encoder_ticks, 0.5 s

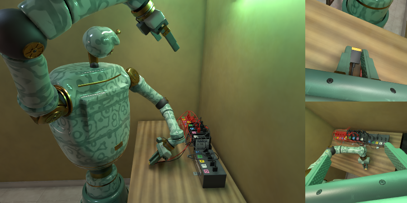R joints 144 26 -87 91 -68 77 4, 383 36 692, 23 68 -69, 80 -54 -27, 110. L joints 31 46 -64 99 120 -94 106, 241 160 38, -56 -47 -69, -64 76 1, 21. Torso joints 363. Base. Camera 645 -542 700, -46 82 -34, 88 48 -2
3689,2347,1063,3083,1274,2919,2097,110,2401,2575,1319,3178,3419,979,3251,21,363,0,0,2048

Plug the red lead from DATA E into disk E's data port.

3689,2347,1063,3083,1274,2919,2097,110,2369,2553,1341,3140,3373,1062,3248,36,363,0,0,2048
